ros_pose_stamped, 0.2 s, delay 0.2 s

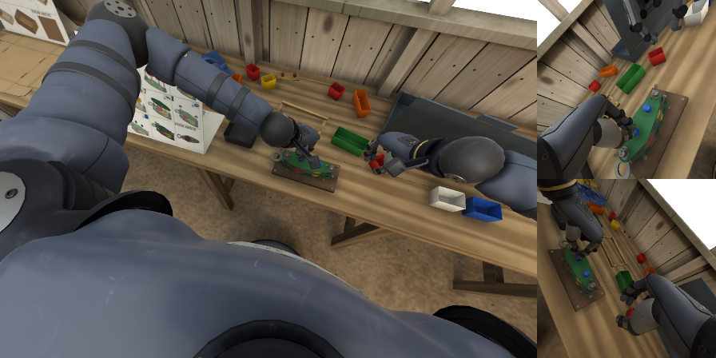R 440 -160 1013, 0 0 -100, 87 50 0, 24, tips 15 28 125, 24 67 126, 7 66 125, -10 40 66, -21 39 60. L 446 27 946, 0 0 -100, -87 50 0, 0, tips 15 -40 125, 24 -51 126, 6 -51 126, -10 -40 66, -21 -39 60. Base. Head 20 66. Camera 106 20 1482, 38 14 -91, 33 -94 0
right_pose: {position: {x: 0.4405, y: -0.1604, z: 1.0128}, orientation: {x: -0.502, y: -0.865, z: 0.000, w: 0.001}}
right_gripper: {position: 0.0238}
right_thumb: {thumb_x: 0.0148, thumb_y: 0.0276, thumb_z: 0.1249}
right_index: {index_x: 0.0237, index_y: 0.0666, index_z: 0.1257}
right_middle: {middle_x: 0.0067, middle_y: 0.0662, middle_z: 0.1255}
right_ring: {ring_x: -0.0097, ring_y: 0.0401, ring_z: 0.0659}
right_little: {little_x: -0.0215, little_y: 0.0390, little_z: 0.0597}
left_pose: {position: {x: 0.4458, y: 0.0275, z: 0.9460}, orientation: {x: 0.500, y: -0.866, z: -0.001, w: 0.001}}
left_gripper: {position: 0.0000}
left_thumb: {thumb_x: 0.0151, thumb_y: -0.0404, thumb_z: 0.1246}
left_index: {index_x: 0.0242, index_y: -0.0508, index_z: 0.1259}
left_middle: {middle_x: 0.0064, middle_y: -0.0513, middle_z: 0.1256}
left_ring: {ring_x: -0.0098, ring_y: -0.0401, ring_z: 0.0659}
left_little: {little_x: -0.0210, little_y: -0.0391, little_z: 0.0599}
base: {forward: 0.0000, left: 0.0000, turn_left: 0.000}
head: {pan: 0.340, tilt: 1.150}

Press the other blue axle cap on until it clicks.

right_thumb: {thumb_x: 0.0147, thumb_y: 0.0277, thumb_z: 0.1249}
right_index: {index_x: 0.0236, index_y: 0.0674, index_z: 0.1257}
right_middle: {middle_x: 0.0067, middle_y: 0.0661, middle_z: 0.1255}
right_ring: {ring_x: -0.0098, ring_y: 0.0404, ring_z: 0.0652}
right_little: {little_x: -0.0212, little_y: 0.0396, little_z: 0.0592}
left_pose: {position: {x: 0.4461, y: 0.0275, z: 0.9443}, orientation: {x: 0.500, y: -0.866, z: -0.001, w: 0.001}}
left_thumb: {thumb_x: 0.0150, thumb_y: -0.0452, thumb_z: 0.1234}
left_index: {index_x: 0.0232, index_y: -0.0487, index_z: 0.1249}
left_middle: {middle_x: 0.0064, middle_y: -0.0498, middle_z: 0.1245}
left_ring: {ring_x: -0.0098, ring_y: -0.0400, ring_z: 0.0628}
left_little: {little_x: -0.0210, little_y: -0.0391, little_z: 0.0568}
